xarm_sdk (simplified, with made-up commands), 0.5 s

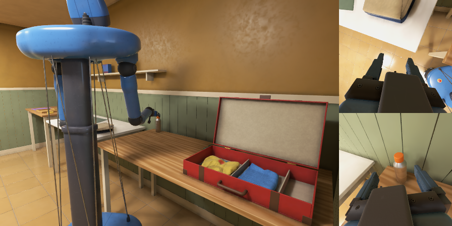R 718 -277 997, 93 -7 -35, -7 -100 2, 94. L 468 349 1020, 52 17 -84, -40 -81 -42, 60. Base. Camera -1042 -577 1308, 98 8 -16, 8 -100 0
right.set_servo_cartesian([718.1, -276.8, 996.8, 176.1, -69.4, -0.2])
right.set_gripper_position(846)
left.set_servo_cartesian([468.3, 349.1, 1019.7, -153.5, -20.5, -36.3])
left.set_gripper_position(539)
base.move(0.0, 0.0, 0.0)

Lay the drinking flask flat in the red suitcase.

right.set_servo_cartesian([722.8, -284.3, 996.3, 180.3, -69.8, -6.1])
left.set_servo_cartesian([468.2, 349.2, 1018.5, -153.5, -20.5, -36.3])
base.move(0.0, -0.1, 0.0)
